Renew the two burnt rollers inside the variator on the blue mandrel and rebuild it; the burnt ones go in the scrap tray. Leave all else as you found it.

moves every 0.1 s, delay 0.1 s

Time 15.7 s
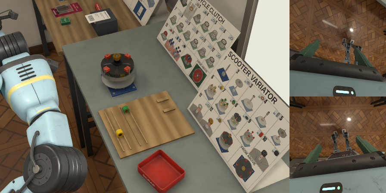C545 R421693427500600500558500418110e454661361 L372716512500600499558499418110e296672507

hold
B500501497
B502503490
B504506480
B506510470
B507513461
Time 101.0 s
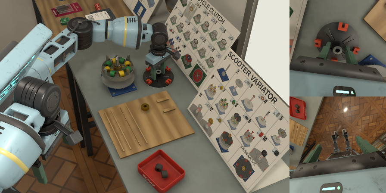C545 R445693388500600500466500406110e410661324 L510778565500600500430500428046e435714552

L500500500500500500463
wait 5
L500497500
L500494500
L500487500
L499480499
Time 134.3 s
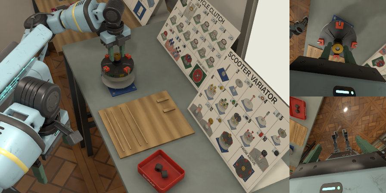C545 R445693388500600500466500406110e410661324 L467746556500600500575500567038e395715561

L500500500500495500500
L500500500500517500500
L500500500500536500500
L500500500500548500500
L500500500500553500500e500500500
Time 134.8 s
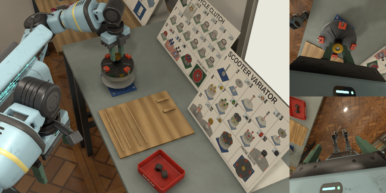C545 R445693388500600500466500406110e410661324 L467746556500600500578500563031e395715561

L500500500500554500500
L500500500500553500500
L500500500500553500500e500501500
L500500500500553500500
L500500500500553500500
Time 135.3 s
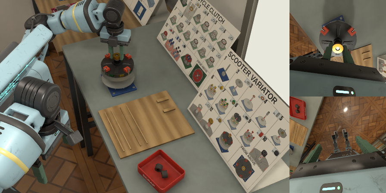C545 R445693388500600500466500406110e410661324 L467746556499600500598501478031e395715561

L500500500500554500500e499500500
L500500500500553500500
L500500500500553500500
L501500500499553500500e500500500
L501500500499554500500
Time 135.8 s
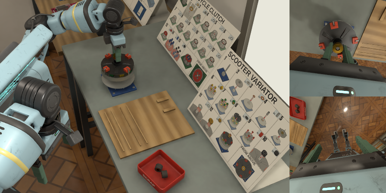C545 R445693388500600500466500406110e410661324 L467746556499600500525500403031e395716561

L500500500500554499500
L500500500500554499500
L500500500500553500500e500499500
L500500500500553500500
L500500500500554500500
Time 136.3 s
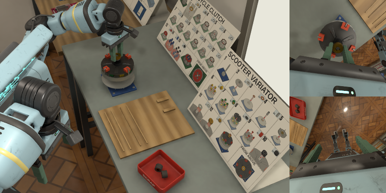C545 R445693388500600500466500406110e410661324 L467746556500600500432500427031e395717561

L500500500500553500500e500501500
L500500500500554500500
L500500500500553500500
L500500500500553500500e499500500
L500500500500553500500
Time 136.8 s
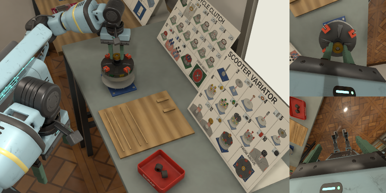C545 R445693388500600500466500406110e410661324 L467747556500600500402500519031e396717561

L500500500500554500500
L500500500500553500500e499500500
L500500500500552500500
L500500500500543500500
L500500500500530500500
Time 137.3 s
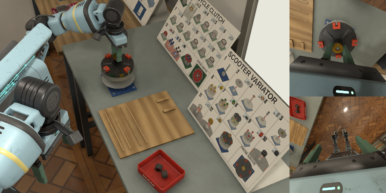C545 R445693388500600500466500406110e410661324 L467747556499600500462500592031e396717561

L500499500500516500500
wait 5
L500498500
hold
hold
L500498500500489500510
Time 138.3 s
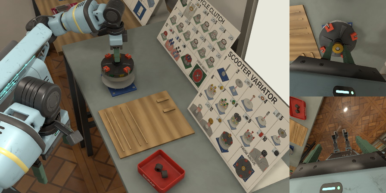C545 R445693388500600500466500406110e410661324 L467747556499600500490500599031e396718561

L500498500500475500507e498497500
L500498500500462500500
L500500500500451500500
L500501500500446500500e499499500
L500501500500445500500
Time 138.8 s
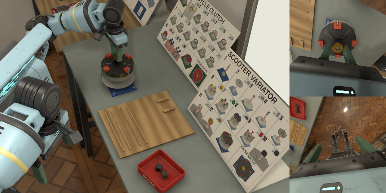C545 R445693388500600500466500406110e410661324 L467746556500600500440500580038e396717561

L500500500500445500500
Re500501500 L500500500500446500500e499498500
L500500500500445500500
L499500500500444500500
L500500500499445500500e499500500
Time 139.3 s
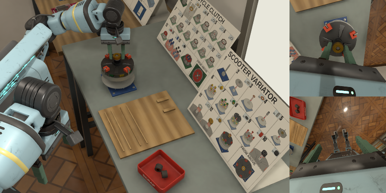C545 R445693388500600500466500406110e410661323 L467746556500600500401500489038e396717561

L500500500499445500500
L500500500500446501500
L500500500500445501500e499497500
L500500500500445500500
L500500500500445500500
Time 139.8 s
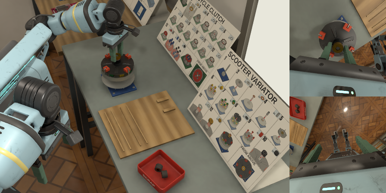C545 R445693388500600500466500406110e410661323 L467746556499600500449500414038e396716561

L500500500500445500500e499500500
L500500500500445500500
L500500500500445500500e498498500
L500500500500445500500
L500500500500445500500
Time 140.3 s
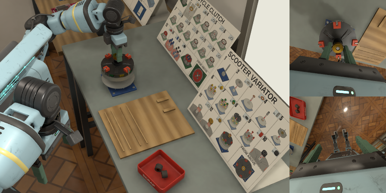C545 R445693388500600500466500406110e410661324 L467746556500600500557500418038e395716561

L500500500499445500500e499498500
L500500500499445500500
L500500500500445500500
L500500500500445500500e499498500
L500500500500446500500
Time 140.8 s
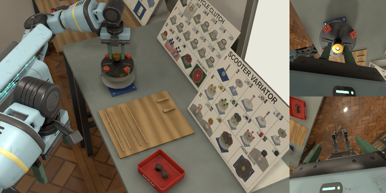C545 R445693388500600500466500406110e410661324 L467746556500600500600500507038e395715561

L500500500500445500500
L500500500500447501500e499498500
L500500500500457501500
L500500500500471500483
L500500500500494500500
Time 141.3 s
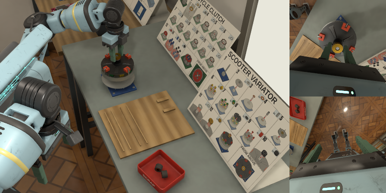C545 R445693388500600500466500406110e410661324 L467746556499600500551500586038e395714561

L500501500500517500500
L500500500500537500500
L500500500500548500500e499500500
L500500500500552499500
L500500500500553499500
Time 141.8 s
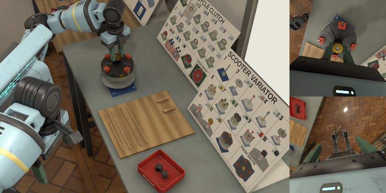C545 R445693388500600500466500406110e410661324 L467746556499600500579501561031e395715561

L500500500500554500500e500500500
L500500500500553500500
L500500500500553499500
L500500500500554499500e499500500
L500500500500553499500
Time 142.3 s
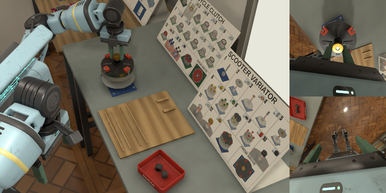C545 R445693388500600500466500406110e410661324 L467746556499600500594501466031e395716561

L500500500500554499500
L500500500500554500500
L500500500500553500500e499500500
L500500500500553500500
L500500500500553500500
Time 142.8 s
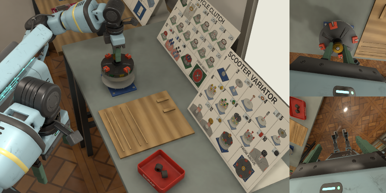C545 R445693388500600500466500406110e410661324 L467746556500600500522500402031e395716561

L500500500500554500500e499500500
L500500500500553500500
L500500500500554500500
L500500500500554500500
L500500500500553500500e499500500
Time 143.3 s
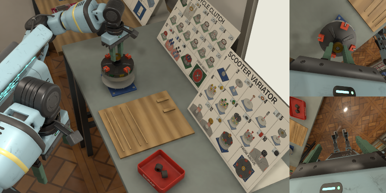C545 R445693388500600500466500406110e410661324 L467746556500600500429500430031e396717561

L500500500500553500500
L500500500500553500500
L500500500500553500500e499500500
L500500500500554500500
L500500500500554500500
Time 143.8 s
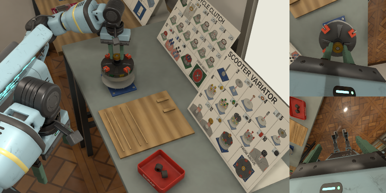C545 R445693388500600500466500406110e410661324 L467747556500600500402500521031e396717561

L500500500500554500500e499501500
L500500500500553500500
L500500500500544500500
L500500500500531500500
L500500500500518500500
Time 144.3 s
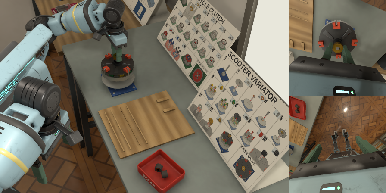C545 R445693388500600500466500406110e410661324 L467747556500600500459500591031e396718561

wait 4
L500501500
hold
hold
L500501500500501500529
hold
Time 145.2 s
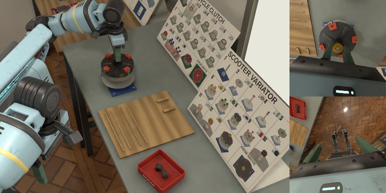C545 R445693388500600500466500406110e410661324 L467747556500600500473500596031e396718561

hold
hold
hold
hold
L500496500e499496500
L500487500
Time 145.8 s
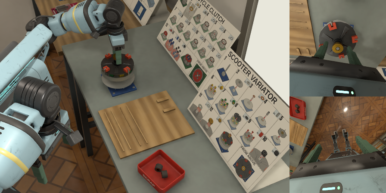C545 R445693388500600500466500406110e410661324 L467747556500600500473500596060e396718561

L500477500
L500469500e508489500
L500468500e504480500
L500473499e503476499
L500483500e501484499
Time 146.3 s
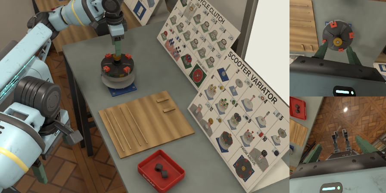C545 R445693388500600500466500406110e410661324 L468734556500600500473500596060e399712561

L500492500
hold
hold
hold
hold
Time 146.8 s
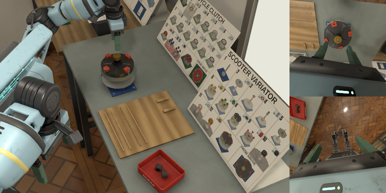C545 R445693388500600500466500406110e410661324 L468729556500600500473500596060e399708561

hold
hold
hold
hold
hold
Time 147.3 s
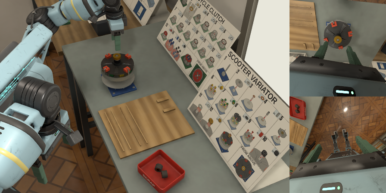C545 R445693388500600500466500406110e410661324 L468729556500600500473500596060e399708560

hold
hold
hold
hold
hold
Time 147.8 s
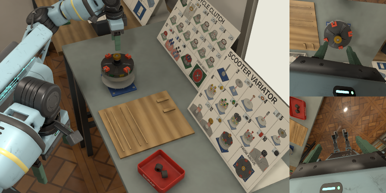C545 R445693388500600500466500406110e410661324 L468729556500600500473500596060e399708561

done
